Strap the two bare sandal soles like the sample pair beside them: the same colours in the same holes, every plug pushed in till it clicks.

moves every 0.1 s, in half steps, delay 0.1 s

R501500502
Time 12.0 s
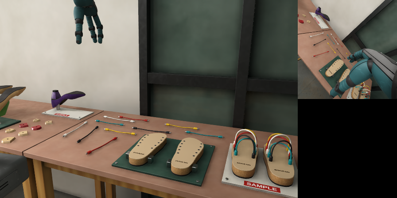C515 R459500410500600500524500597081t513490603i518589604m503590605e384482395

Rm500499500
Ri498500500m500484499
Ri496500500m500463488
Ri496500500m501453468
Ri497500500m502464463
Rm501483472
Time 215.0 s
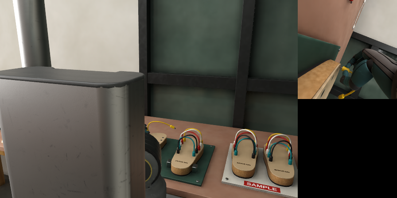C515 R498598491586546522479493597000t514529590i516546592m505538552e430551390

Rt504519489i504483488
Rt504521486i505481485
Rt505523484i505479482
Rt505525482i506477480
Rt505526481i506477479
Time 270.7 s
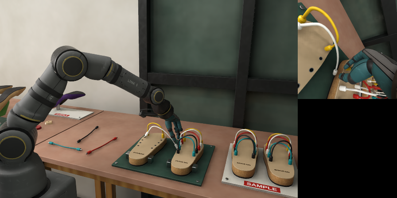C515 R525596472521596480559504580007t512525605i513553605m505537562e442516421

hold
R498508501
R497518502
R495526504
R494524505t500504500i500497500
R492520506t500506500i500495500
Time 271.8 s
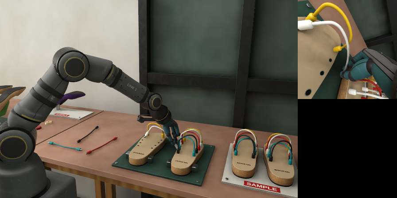C515 R523602473521596480559504580000t513532605i513547606m505537562e442517423

Rt500507499i501493498
Rt500508499i501493498
Rt500510497i501490497
R502498499t500510496m500500498
R500486497t500510496i502487496
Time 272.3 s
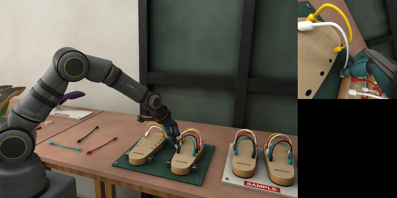C515 R523602474521596480559504580000t513535606i513547607m505537562e442517423

R500470497t500512496i502487496m500500497
R498448497501500502500t500514495i502487495
R496434495504500505500t500515495i502486495m500500497
R490442493513502515500t501516495
R481460491525504527500m500500497
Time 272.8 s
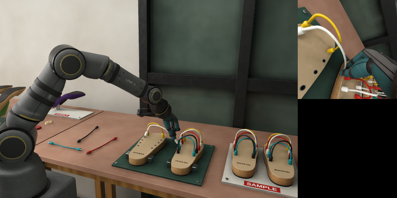C515 R522594473520596481559504580000t513534605i514545606m505537559e440515420

R473480490533504538500
R468490491538504544500m500500498
R467496489542506546500t501516494i503484494m500500498
R466498491543506548500t501519493i504481493m500500498
R466500491542506546500t501517494i503483494m500500498e520516456
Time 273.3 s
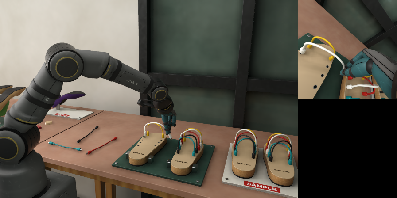C515 R515589471490599506562501579000t514535606i514545606m505537555e443515407

R468504491539506543500t501518493i504481493m500501498e519518461
R475508493529504533500t501521491i504479491
R483510497518502521500t500515495i502485495
hold
hold
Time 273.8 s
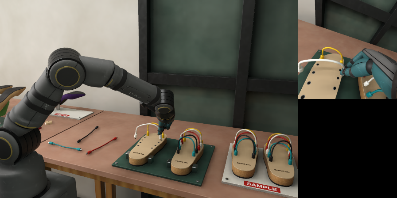C515 R509590470466590528564500577000t514535606i514545606m505538553e446518402

R498502501
hold
hold
Ri503484494
hold
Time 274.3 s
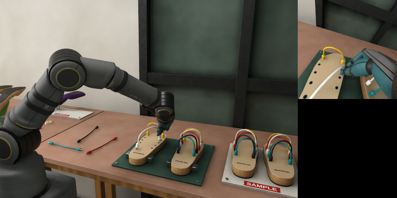C515 R508591470465589529564500577000t514536606i513546606m505538552e446518402

hold
hold
R496502498
R491504494
R492506493
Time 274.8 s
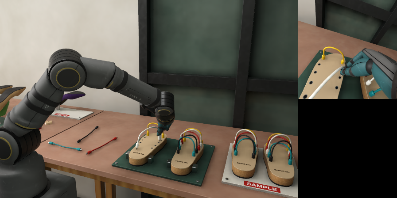C515 R508591470465589529564500577000t514536606i514546606m505538552e446518402

R495506496
R500508500
R500510503
R501512504
R501510504
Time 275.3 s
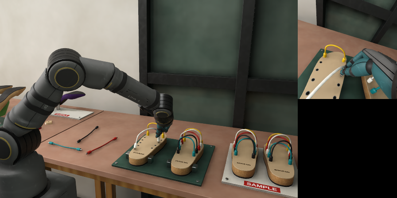C515 R507592469465589529564500577000t514536606i514546606m505538552e446518401

R501508504t500517494i503482493
Rt500519492i503479491
Rt501522491i504476489
Rt501525489i505474487
Rt501527488i505472486
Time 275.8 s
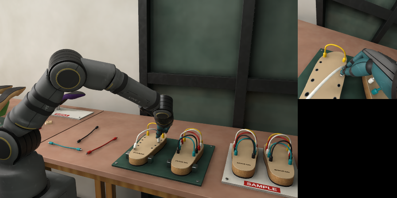C515 R507593470465589529564500577000t514536606i514546606m505538552e447519401

Rt501528487i505471485
R498506501
R500510500
R500514500
R500518500t501525489i505473487
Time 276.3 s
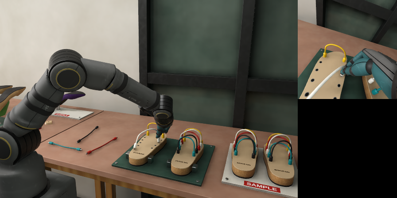C515 R507593470465589529564500577000t514537605i514546606m505538552e447519401

R499520498t501520492i504478490m500500501
Rt500514495i503483494m500499502
R498512501t499509497i502488496m500499503
Rm500499504
hold
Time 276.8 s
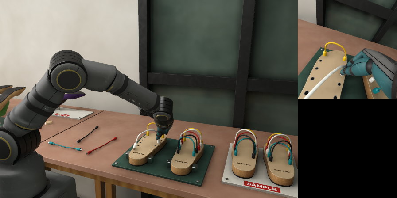C515 R507595470466589529564499577000t514536605i513546606m505537554e447519401

R498512501m500500503
hold
R498508501t499509497i501489496
R498502501t498502499i500495498m500500502
R501500502t498494499i499503499m500500504
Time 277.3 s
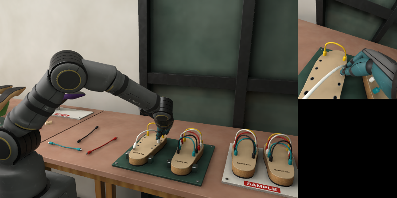C515 R507595470466589529564499577000t514536606i514546606m505537558e447519401

R501500502t499491499i500505499
R503496498t499491499i499505499
R508490491i500504499
R515478487t500498500
R520462483i500501500
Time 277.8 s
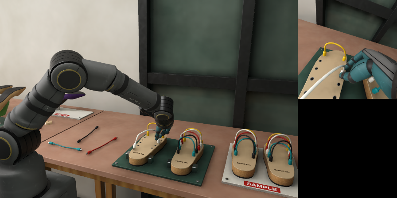C515 R508594469465589529564500577005t512527604i513552605m505537562e447519401

R521440482i500499501
R518420484
R514416489i500499500
R510428493
R506450495
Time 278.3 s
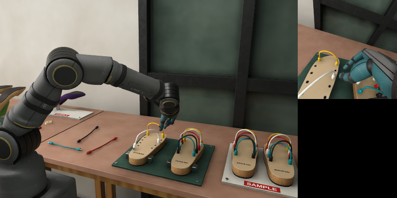C515 R512581466465589529564500577005t513527605i513552606m505537562e445517401

hold
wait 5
R500500503
hold
hold
R492500499500492497500t500498500i499502500
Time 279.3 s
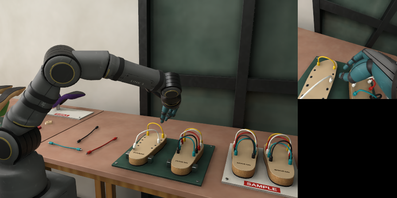C515 R513575465465589529564500577005t513527605i513551605m505537562e443516402

R483502497500482493500
R470502493499468486500
R457504489499456478500i500501500
R449506485499446476500
R445508486498442474500
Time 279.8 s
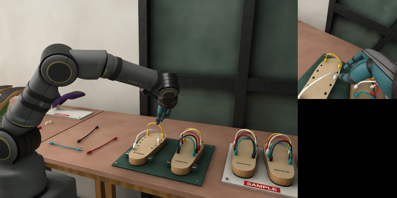C515 R506576463470593521543494590007t512525605i513553605m505537562e441515400

R445508486497442475500
R445508486497442475500
R445510486497442475500
R445512486498442474500
R444514484498442474500
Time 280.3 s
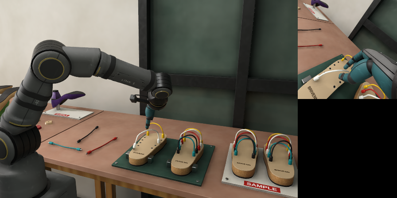C515 R494578459483598508499491600007t512525605i513553605m505537562e437512399

R445516483498442474500e480488493
R447520485497442475500
R449522485498446477500
R460530490497458482500
R475536493499472488500
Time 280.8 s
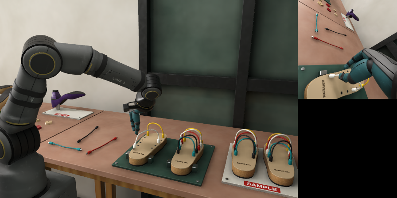C515 R483583455499600503458497591007t512525605i513553605m505537562e432509398

R488536497
R494530499
R498518501
hold
hold
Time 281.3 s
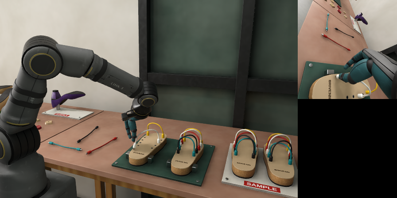C515 R482588455501600503452498588007t512525605i513553605m505537562e434510398

hold
R507508502
R511516504
R515520507498502501500
R516518508t500504500i500498500
R517514510t500506500i500496500
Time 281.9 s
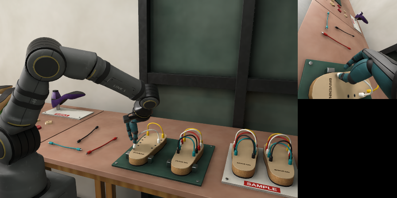C515 R483591455501600503453498588007t512525605i513553605m505537562e436512397

R515510507i500496500
R509506506t500505500i500495500
Rt500505500i500495500
Rt500505500i501495500
Rt500506500i501495500
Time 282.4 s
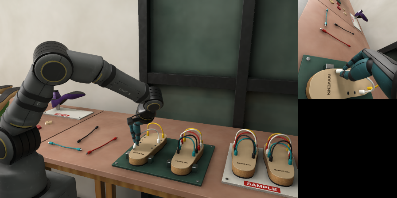C515 R486593457501600502453498588000t513532605i513547606m505537562e440514397

Rt500507499
Rt500508499i500498499
Rt501511496i502488496m500500499
R500500500t501512496m500500498
R501492504500504497500t501513496i502487496
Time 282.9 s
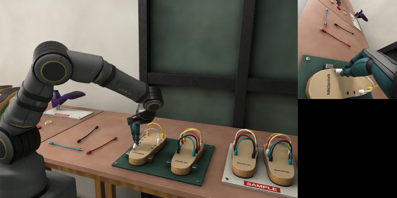C515 R486592457501600502453498588000t512534606i514547606m505537562e440514397

R501484512501512494500m500500498
R503478525501524487500m500500498
R506478538500536483500t502514496i502489496m500500498
R508484551499546478500t502515495i502487495m500500497
R512492561499552476500t502516495i502486495
